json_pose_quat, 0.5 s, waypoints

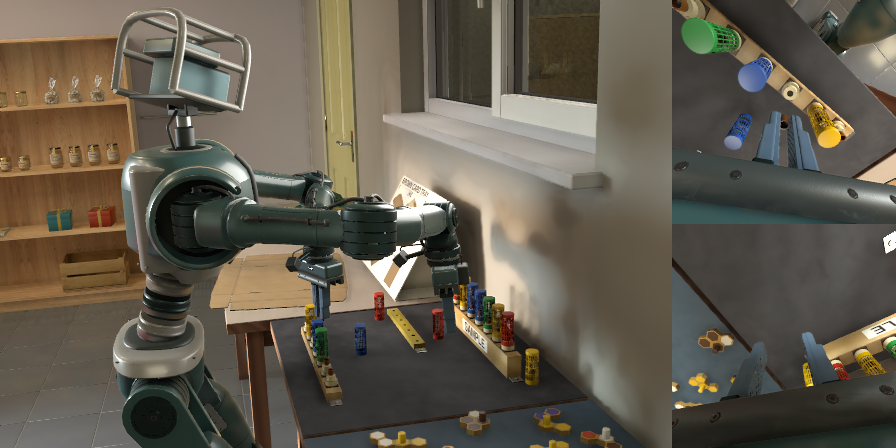R 510 -175 137, 8 -5 -100, 28 96 -2, 41. L 289 61 99, 0 0 -100, -47 88 0, 10. Base. Camera 92 -1508 670, 15 96 -23, 99 -16 -5
{"right": {"position": [0.510, -0.175, 0.137], "rotation": [0.044, 0.140, 0.989, -0.019], "gripper": 0.041}, "left": {"position": [0.289, 0.061, 0.099], "rotation": [0.001, -0.242, 0.970, 0.001], "gripper": 0.010}, "base": [0.000, 0.000, 0.000]}

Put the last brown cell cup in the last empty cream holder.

{"right": {"position": [0.614, -0.189, 0.159], "rotation": [0.066, 0.319, 0.945, -0.032]}, "left": {"position": [0.271, 0.057, 0.072], "rotation": [-0.001, -0.264, 0.965, 0.001], "gripper": 0.008}}
